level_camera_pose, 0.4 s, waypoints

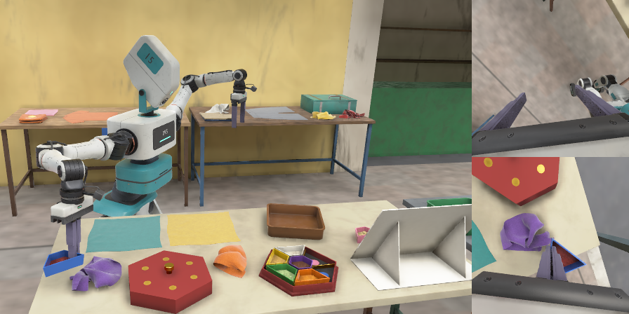R -461 676 1132, -3 100 -8, -32 -8 -94, 2. L 32 521 2275, 0 100 0, -32 0 -95, 128. Base. Camera 1606, 1 30 95, 100 -4 0
R385669533497600492468492406002 L508630819500600500468500405128 B500500500

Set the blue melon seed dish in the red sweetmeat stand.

R385669533497600492467492406000 B545504609
